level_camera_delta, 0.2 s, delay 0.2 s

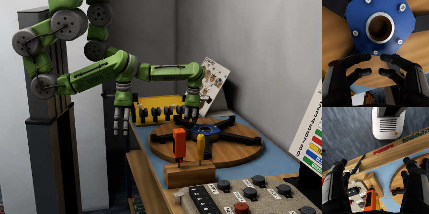R -143 563 1451, 0 100 0, 15 0 99, 126, tips 18 -74 147, 18 74 147, -18 74 147, -18 -74 147. L 138 687 1807, -6 100 0, -24 -1 -97, 18, tips 19 17 131, 18 -17 131, -18 -15 130, -18 15 130. Base. Camera 782, 0 32 95, 100 1 0

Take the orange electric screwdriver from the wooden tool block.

R500500500 L501500500500500500520t500514511i500484510m500484511r500516511 B500500500
